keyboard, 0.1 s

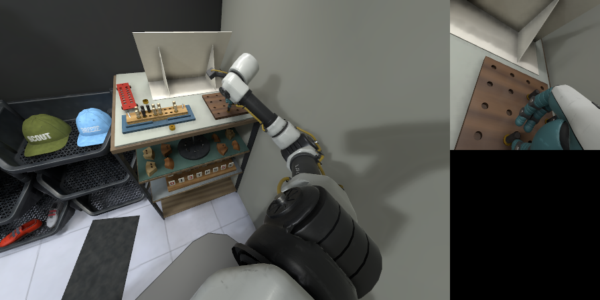R 54 381 603, -1 100 6, -7 -6 100, 17, tips 15 31 125, 24 63 125, 6 63 125, -10 40 66, -22 39 60. Base. Head -46 45. Camera 456, 7 76 64, 100 -9 0

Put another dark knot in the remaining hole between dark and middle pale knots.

> d1 f10 x6 thumb 0 6 0 index 0 -5 0 middle 0 -5 0
